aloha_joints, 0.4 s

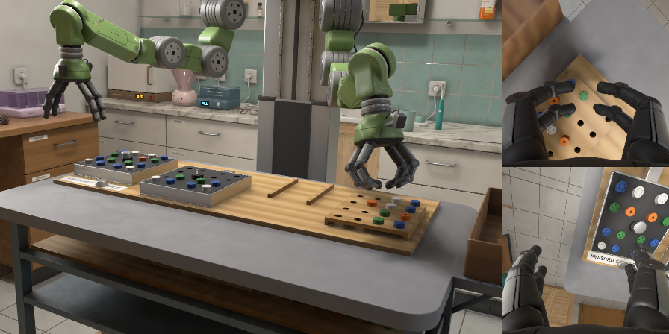R joints 19 21 66 26 119 149 -5, 581 -364 171, 0 0 -100, -26 97 0, 126, tips 18 -74 147, 18 74 147, -18 74 147, -18 -74 147. L joints 27 18 46 48 139 110 -110, 612 492 104, 27 25 -93, 68 -73 0, 28, tips 18 22 131, 18 -22 131, -18 -22 130, -18 22 131. Torso joints 699. Base. Camera 1613 719 390, -86 -45 -24, -47 88 3
[0.466, 0.315, 0.797, 0.830, 2.422, 1.919, -1.921, 0.23, 0.018, 0.022, 0.131, 0.018, -0.022, 0.131, -0.018, -0.022, 0.130, -0.018, 0.022, 0.131, 0.324, 0.373, 1.155, 0.447, 2.076, 2.602, -0.079, 1.00, 0.018, -0.074, 0.147, 0.018, 0.074, 0.147, -0.018, 0.074, 0.147, -0.018, -0.074, 0.147, 0.699, 0.000, 0.000, 0.000]

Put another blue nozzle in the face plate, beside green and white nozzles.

[0.535, 0.423, 0.641, 0.757, 2.514, 1.741, -1.851, 0.23, 0.018, 0.022, 0.131, 0.018, -0.022, 0.131, -0.018, -0.022, 0.130, -0.018, 0.022, 0.130, 0.324, 0.373, 1.155, 0.447, 2.076, 2.602, -0.079, 1.00, 0.018, -0.074, 0.147, 0.018, 0.074, 0.147, -0.018, 0.074, 0.147, -0.018, -0.074, 0.147, 0.699, 0.000, 0.000, 0.000]
